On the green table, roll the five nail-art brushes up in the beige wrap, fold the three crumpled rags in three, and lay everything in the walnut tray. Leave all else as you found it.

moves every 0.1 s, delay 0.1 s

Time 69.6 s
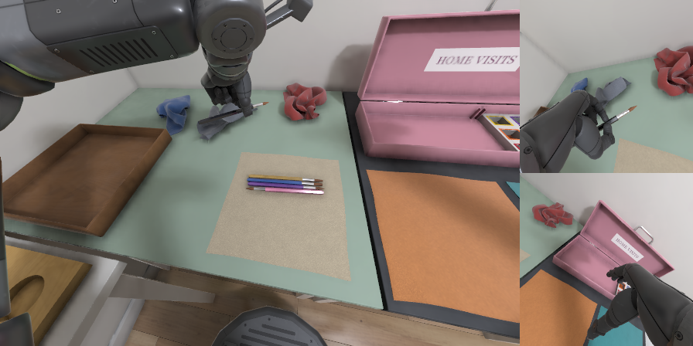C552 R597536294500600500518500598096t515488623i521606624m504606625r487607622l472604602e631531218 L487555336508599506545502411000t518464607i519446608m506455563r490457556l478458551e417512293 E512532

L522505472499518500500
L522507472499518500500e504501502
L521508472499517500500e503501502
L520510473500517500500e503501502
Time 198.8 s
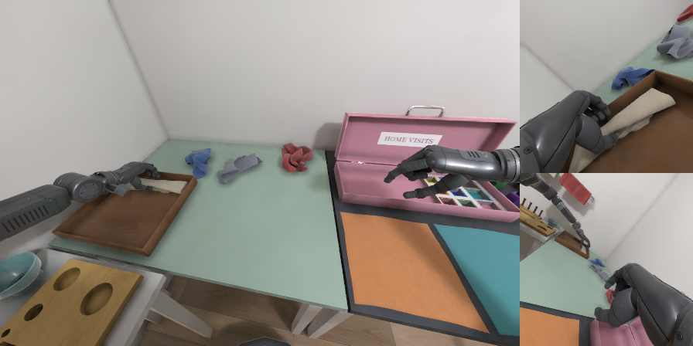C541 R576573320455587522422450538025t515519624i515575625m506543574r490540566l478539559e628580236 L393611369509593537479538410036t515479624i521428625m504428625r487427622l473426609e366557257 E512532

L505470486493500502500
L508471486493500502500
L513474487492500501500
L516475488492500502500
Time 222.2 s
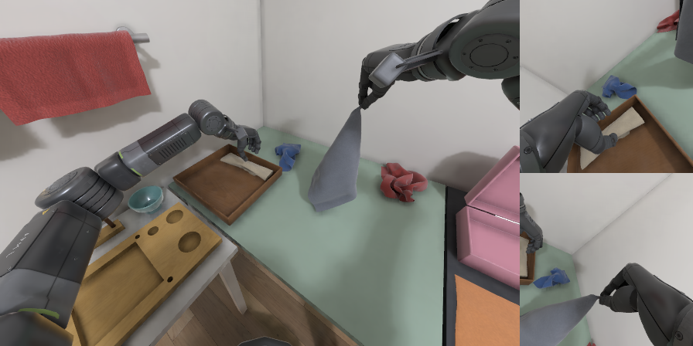C541 R555535347514588546475458587000t514542625i517551626m507545563r490543556l478542551e612544269 L488590379509599510435513425036t515479624i521428625m504428625r487427622l473426609e409563308 E512532

hold
hold
hold
hold
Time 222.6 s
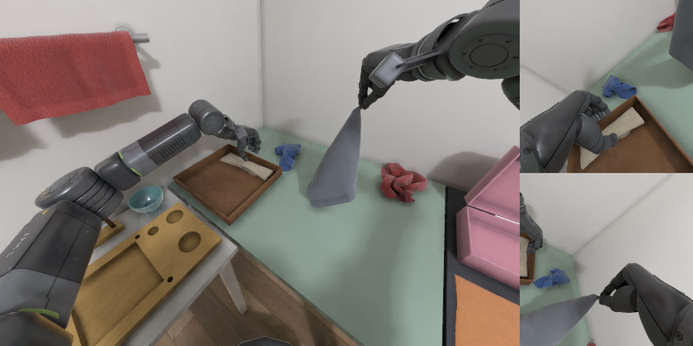C541 R555535347514588546475458587000t514542625i517551626m507545563r490543556l478542551e612544269 L488590379509599510435513425036t515479624i521428625m504428625r487427622l473426609e409563307 E512532

hold
hold
hold
hold
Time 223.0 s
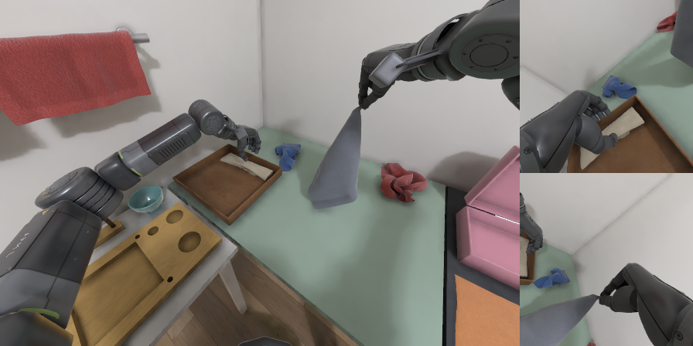C541 R555535347514588546475458587000t514542625i517551626m507545563r490543556l478542551e612544269 L488590379509599510435513425036t515479624i521428625m504428625r487427622l473426609e409563307 E512532

hold
hold
hold
hold
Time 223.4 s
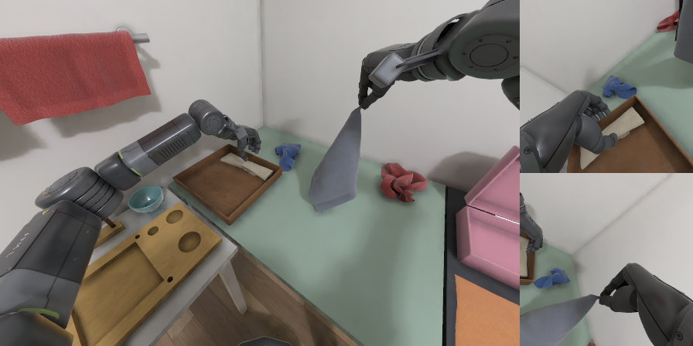C541 R555535347514588546475458587000t514542625i517551626m507545563r490543556l478542551e612544269 L488590379509599510435513425036t515479624i521428625m504428625r487427622l473426609e409563308 E512532

hold
hold
hold
hold
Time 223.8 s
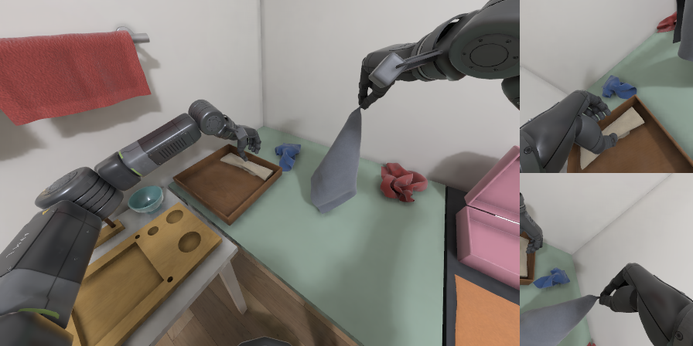C541 R555535347514588546475458587000t514542625i517551626m507545563r490543556l478542551e612544269 L488590379509599510435513425036t515479624i521428625m504428625r487427622l473426609e409563308 E512532

hold
hold
hold
hold
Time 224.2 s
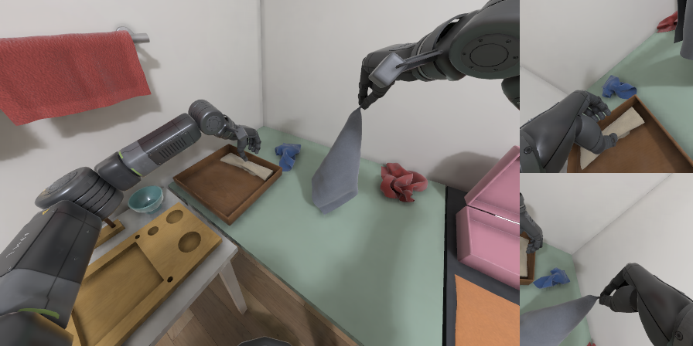C541 R555535347514588546475458587000t514542625i517551626m507545563r490543556l478542551e612544269 L488590379509599510435513425036t515479624i521428625m504428625r487427622l473426609e409563307 E512532

hold
hold
hold
hold
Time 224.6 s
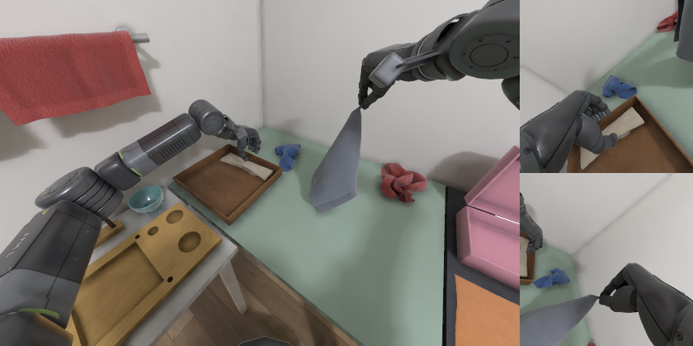C541 R555535347514588546475458587000t514542625i517551626m507545563r490543556l478542551e612544269 L488590379509599510435513425036t515479624i521428625m504428625r487427622l473426609e409563308 E512532

hold
hold
hold
hold
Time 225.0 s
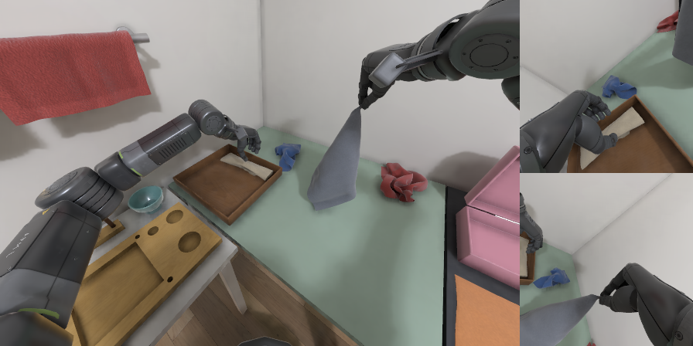C541 R555535347514588546475458587000t514542625i517551626m507545563r490543556l478542551e612544269 L488590379509599510435513425036t515479624i521428625m504428625r487427622l473426609e409563308 E512532

hold
hold
hold
hold
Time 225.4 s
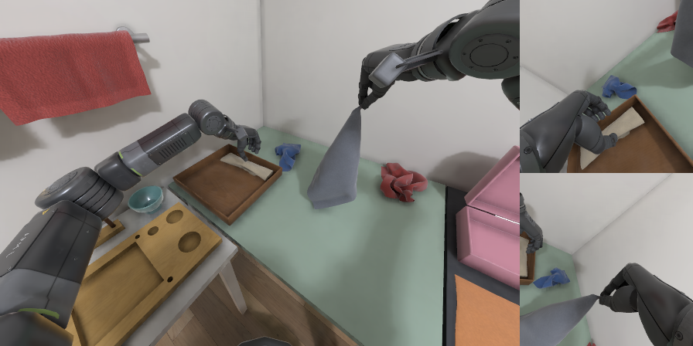C541 R555535347514588546475458587000t514542625i517551626m507545563r490543556l478542551e612544269 L488590379509599510435513425036t515479624i521428625m504428625r487427622l473426609e409563308 E512532

hold
hold
hold
hold
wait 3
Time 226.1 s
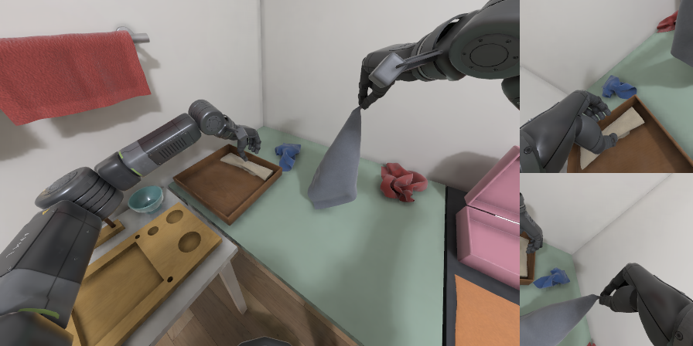C541 R555535347514588546475458587000t514542625i517551626m507545563r490543556l478542551e612544269 L488590379509599510435513425036t515479624i521428625m504428625r487427622l473426609e409563308 E512532

hold
hold
hold
hold
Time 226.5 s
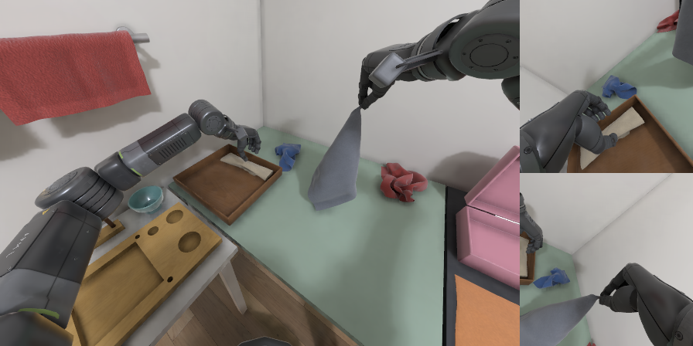C541 R555535347514588546475458587000t514542625i517551626m507545563r490543556l478542551e612544269 L488590379509599510435513425036t515479624i521428625m504428625r487427622l473426609e409563307 E512532

hold
hold
hold
hold
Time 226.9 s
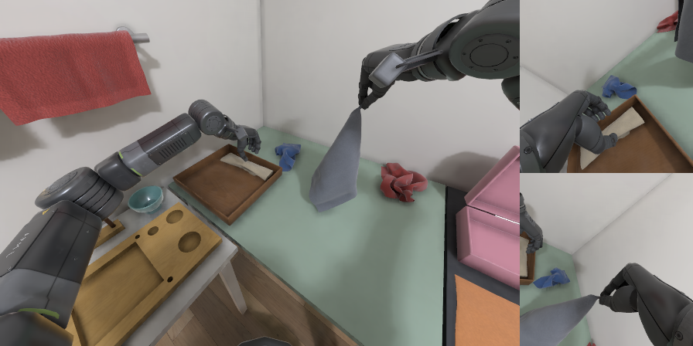C541 R555535347514588546475458587000t514542625i517551626m507545563r490543556l478542551e612544269 L488590379509599510435513425036t515479624i521428625m504428625r487427622l473426609e409563308 E512532

hold
hold
hold
hold
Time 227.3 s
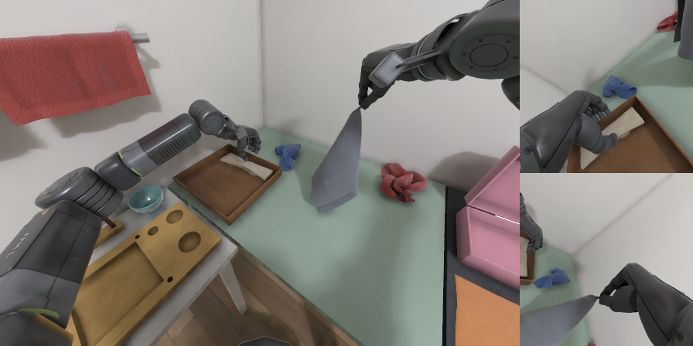C541 R555535347514588546475458587000t514542625i517551626m507545563r490543556l478542551e612544269 L488590379509599510435513425036t515479624i521428625m504428625r487427622l473426609e409563308 E512532

hold
hold
hold
hold
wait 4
